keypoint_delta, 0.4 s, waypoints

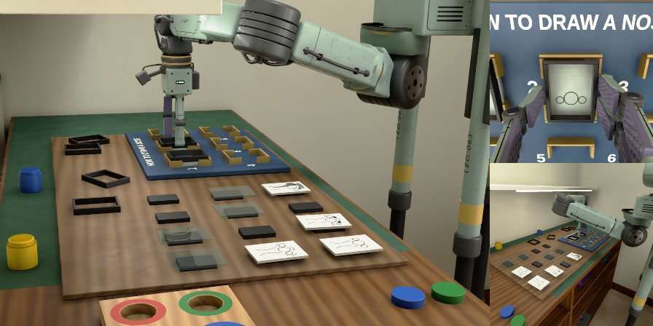R -139 355 1475, 0 100 0, -27 0 96, 58. Base. Camera 1209, 1 27 96, 100 -2 0

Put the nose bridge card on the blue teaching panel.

R499499501505500488498501510 B500500500
